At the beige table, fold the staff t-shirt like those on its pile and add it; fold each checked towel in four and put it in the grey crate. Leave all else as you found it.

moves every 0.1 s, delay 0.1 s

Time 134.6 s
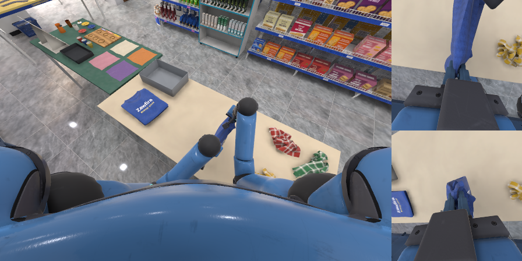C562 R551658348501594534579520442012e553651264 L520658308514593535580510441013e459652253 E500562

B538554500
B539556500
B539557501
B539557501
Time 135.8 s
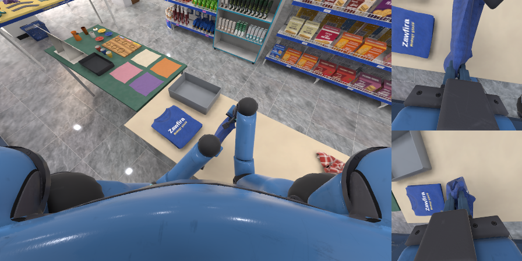C563 R551658348502594534579520442012e554651264 L520658308514593534580510441013e459652252 E500562

B530543500
B528539501
B525536501
B523532500
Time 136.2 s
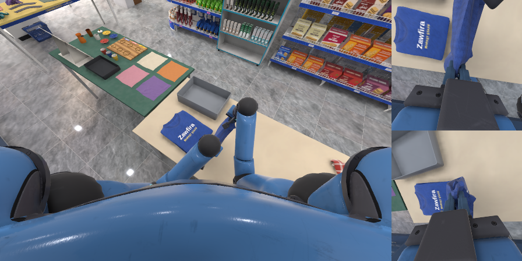C563 R551658348502594534579520442012e554651264 L520658308514593534580510441013e460652252 E500562

L501499498 B519528500
B516524500
B513519500
B511514500
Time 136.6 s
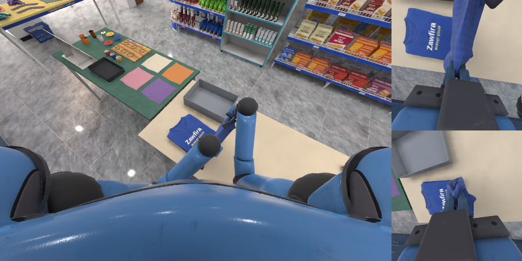C563 R551658348502594534579519442012e554651263 L520658308514593534580510441013e460652252 E500562

B507510500
B504505500
hold
hold
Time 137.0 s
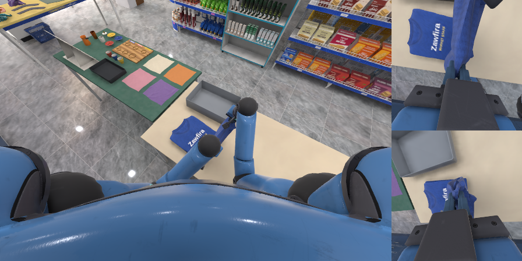C563 R551658348502594534579519442012e554651264 L520658308514593534580510441013e460652252 E500562

hold
hold
hold
hold
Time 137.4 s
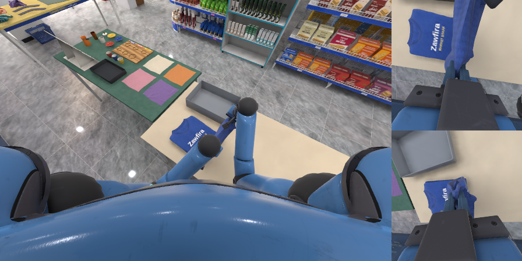C562 R551658348501594534579520442012e553651264 L520658308514593535580510441013e459652253 E500562

hold
hold
hold
hold
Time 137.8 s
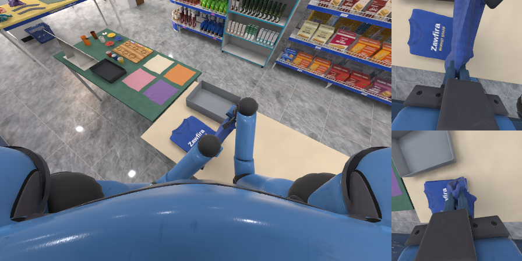C563 R551658348502594534579520442012e554651264 L520658308514593534580510441013e459652252 E500562

hold
hold
hold
hold
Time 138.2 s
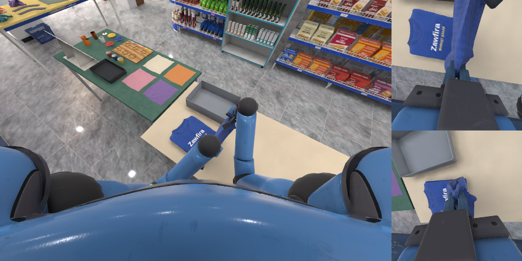C562 R551658348501594534579520442012e553651264 L520658308514593535580510441013e459652253 E500562

hold
R497501501 L496501502
R492503504500500501500 L492503504500500501500
R487505507499500502500 L487505506
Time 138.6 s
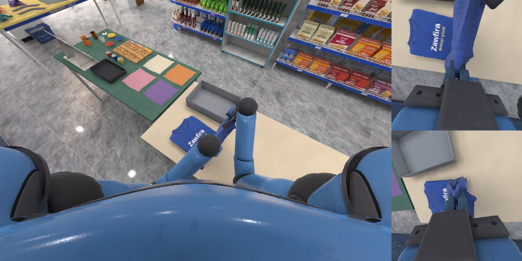C562 R550658348501594534579520442012e553651264 L519658309514593534580510441013e458652252 E500562

R484507509 L484507508501500502500
R485509509498500502500 L484509509501500502500
R486510509497500502500 L486511508499500502500
R488513509496500503500 L488512508498500503500
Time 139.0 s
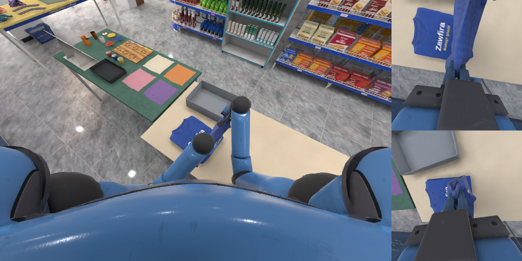C562 R544661352499595532579520442012e552650267 L513662312512593535580512441013e455652251 E500562

R490515508496499503500 L489514508497500504500
R491515507495499503500 L490516507497500504500
R491516507495500503500 L491516507497500503500
R490516508495500502500 L490515507496500503500
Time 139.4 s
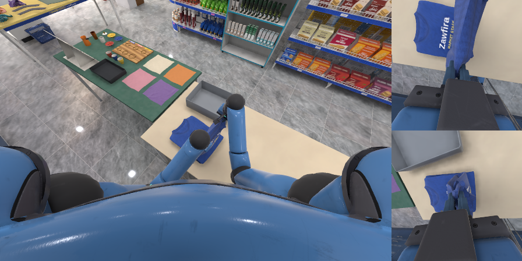C562 R539668355495597525579519441012e551649271 L508668316507595531579514440013e453652251 E500562

R489515508496499502500 L489515507496500503500
R489514508497500502500 L489515508497499502500
R490514508497500501500 L489515508497499502500
R490514508497500501500 L489514508497500502500
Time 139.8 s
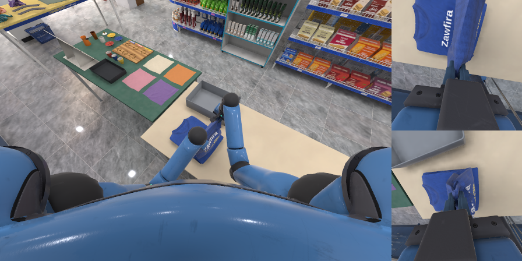C562 R535675359492598518578517440012e550647275 L504675319503597525579513440013e453652251 E500562

R489514508498500501500 L489514508497500502500
R489514508498500500500 L489514508497500502500
R489515508497500500500 L489514508497500502500
R489514509497500501500 L489514509497500502500
